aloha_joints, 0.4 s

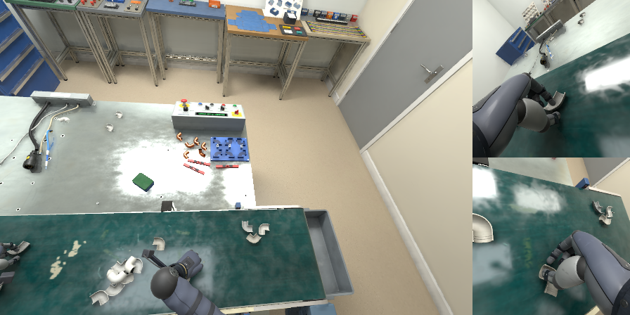R joints 49 21 -54 92 26 -107 87, 561 -126 155, -18 14 -97, 73 -65 -23, 4, tips 15 33 124, 16 60 125, 6 44 74, -10 40 66, -21 39 59. L joints 33 59 -40 88 26 -51 54, 622 464 155, 21 8 -97, -91 -35 -22, 5, tips 15 -33 124, 16 -61 126, 7 -44 74, -10 -40 66, -21 -39 60. Torso joints 761. Base. Camera 492 -205 1011, 55 -13 -83, -4 -99 13
[0.568, 1.025, -0.691, 1.535, 0.453, -0.883, 0.940, 0.05, 0.015, -0.033, 0.124, 0.016, -0.061, 0.126, 0.007, -0.044, 0.074, -0.010, -0.040, 0.066, -0.021, -0.039, 0.060, 0.853, 0.364, -0.942, 1.598, 0.453, -1.867, 1.518, 0.04, 0.015, 0.033, 0.124, 0.016, 0.060, 0.125, 0.006, 0.044, 0.074, -0.010, 0.040, 0.066, -0.021, 0.039, 0.059, 0.761, 0.000, 0.000, 0.000]

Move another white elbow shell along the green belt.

[0.564, 1.019, -0.692, 1.524, 0.445, -0.873, 0.942, 0.00, 0.015, -0.038, 0.124, 0.016, -0.054, 0.126, 0.007, -0.044, 0.073, -0.010, -0.040, 0.065, -0.021, -0.039, 0.060, 0.848, 0.361, -0.944, 1.588, 0.448, -1.857, 1.517, 0.00, 0.015, 0.040, 0.124, 0.016, 0.055, 0.125, 0.006, 0.044, 0.073, -0.010, 0.040, 0.066, -0.021, 0.039, 0.059, 0.761, 0.000, 0.000, 0.000]
